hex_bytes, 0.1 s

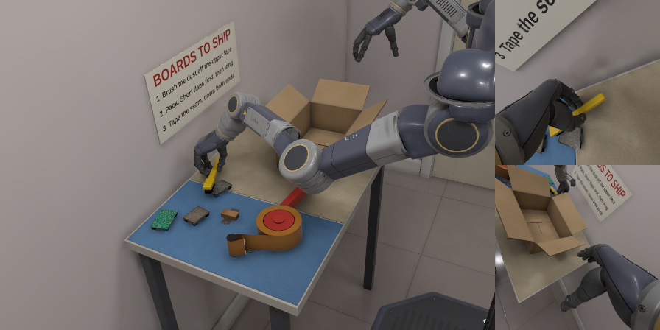R 350 572 1376, 0 100 0, -100 0 -9, 96, tips 15 -12 123, 21 106 124, 4 106 125, -13 107 122, -28 104 102. L -165 753 1095, 0 100 -1, 97 -1 -24, 11, tips 15 -32 124, 21 -58 126, 4 -58 125, -13 -56 122, -28 -55 109. Base. Camera 788, -5 57 82, 100 9 0

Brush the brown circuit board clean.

800800800800800800000800800800800800800800800800800800800800800800896856800800800800FFF800800800800800800800800800800800800800800800800800800
